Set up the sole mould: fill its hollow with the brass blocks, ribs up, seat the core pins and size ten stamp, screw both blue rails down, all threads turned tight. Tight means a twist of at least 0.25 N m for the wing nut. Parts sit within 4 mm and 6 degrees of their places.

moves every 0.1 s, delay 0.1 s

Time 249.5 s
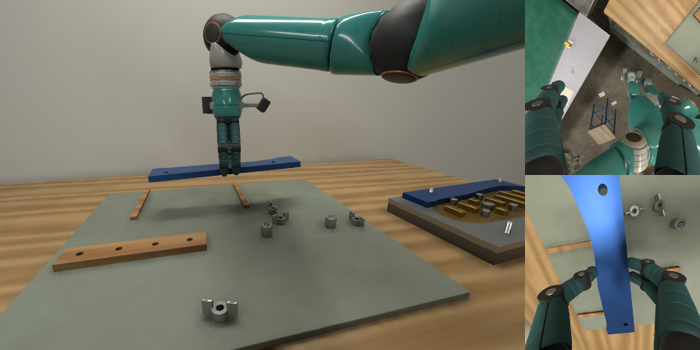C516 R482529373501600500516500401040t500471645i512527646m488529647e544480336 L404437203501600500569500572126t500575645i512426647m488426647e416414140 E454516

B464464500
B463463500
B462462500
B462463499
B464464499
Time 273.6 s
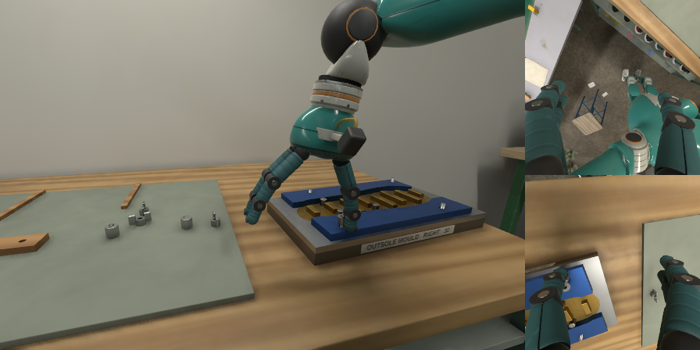C516 R513536328480598495404479481126t500423645i512574647m488574647e597460324 L404436203500600500569500572126t500575645i512426647m488426647e418414140 E454516

R487500509500500500500
R490500514t500503502
R494499518t500503502
R501500521t500503501
R507501517t500501500
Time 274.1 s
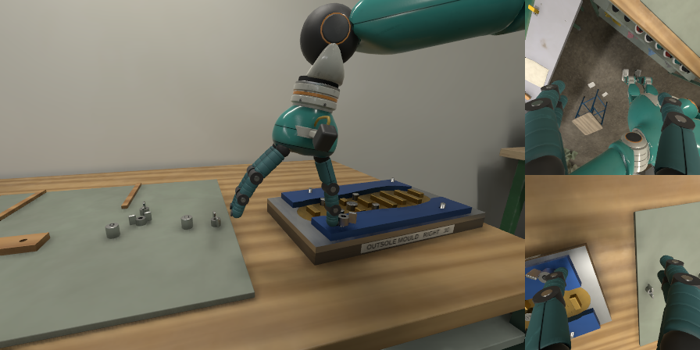C516 R509536333480598495404479482126t500426647i512574647m488574647e594464327 L404436203500600500569500572126t500575645i512426647m488426647e419414140 E454516

R512500512t500498499
R515500506t500496498
R517500500
R516500495t500494497
R513500488t500493497
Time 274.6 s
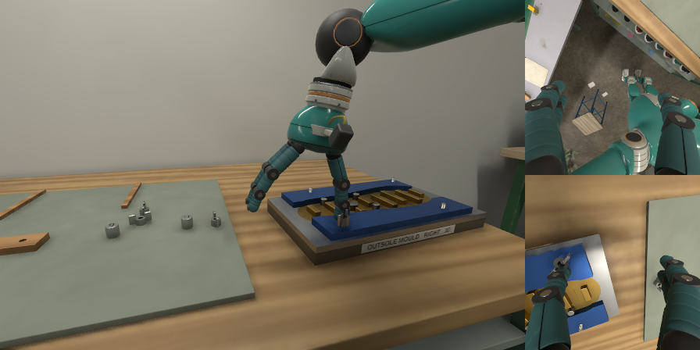C516 R516536337479598496404479481126t500428646i512574647m488574647e598458323 L404436203501600500569500572126t500575645i512426647m488426647e419414140 E454516

R509500483t500494497
R503500482t500495498
R497500483
R490500487
R486500491t500502501
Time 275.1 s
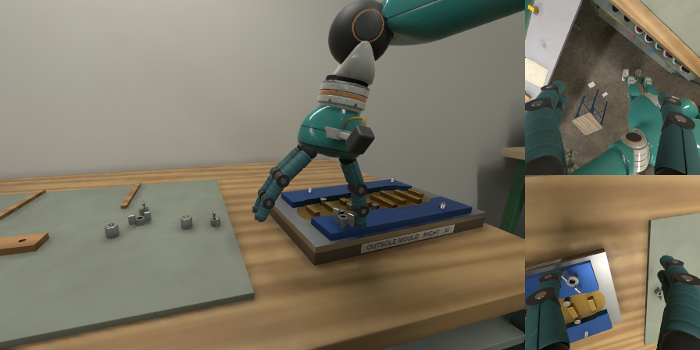C516 R516536329480598496404479481126t500420643i512574647m488574647e599457322 L404436203500600500569500572126t500575645i512426647m488426647e418414140 E454516

R485500497t500504502
R485500503t500505503
R487500509t500506503
R489500514t500507504
R495500519t500506503
